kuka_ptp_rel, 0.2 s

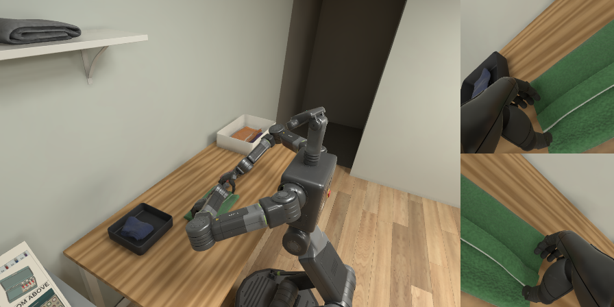R joints 87 38 -109 115 40 -69 91, 452 -118 56, -4 -1 -100, 100 3 -4, 59, tips 15 10 125, 21 84 126, 4 84 125, -12 84 122, -28 86 109. L joints 72 44 -92 117 35 -76 84, 445 137 56, -4 0 -100, -100 -3 4, 60, tips 15 -10 125, 21 -84 125, 4 -84 125, -13 -84 122, -27 -86 110. Torso joints 308. Base. Camera -150 1010 1052, 40 -76 -50, -87 -49 5

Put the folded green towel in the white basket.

R: PTP_REL {A1 0.35, A2 -1.38, A3 0.98, A4 -5.97, A5 4.04, A6 3.19, A7 -4.76}
R: GRIP(56.6)
R: SET_thumb({thumb_x 0.0, thumb_y 1.1, thumb_z 0.0})
L: PTP_REL {A1 1.67, A2 -1.86, A3 -0.03, A4 -5.54, A5 3.33, A6 2.25, A7 -2.83}
L: GRIP(57.8)
L: SET_index({index_x 0.0, index_y 1.2, index_z 0.0})
L: SET_middle({middle_x 0.0, middle_y 1.2, middle_z 0.0})
SET_torso({t1 1.7})
